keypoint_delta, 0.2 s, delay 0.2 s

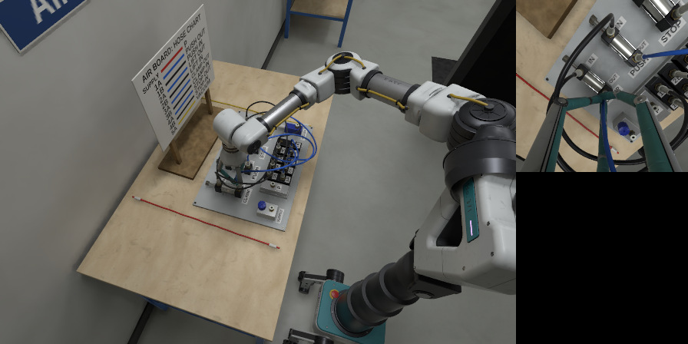R -84 892 560, -2 100 0, 99 2 -13, 0, tips 0 -4 199, 8 -3 197, -4 6 198. Base. Camera 1841, 0 83 56, 100 1 0

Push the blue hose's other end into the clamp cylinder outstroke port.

R505516504493500501515499498t500513495i480496495m516487493 B500500500
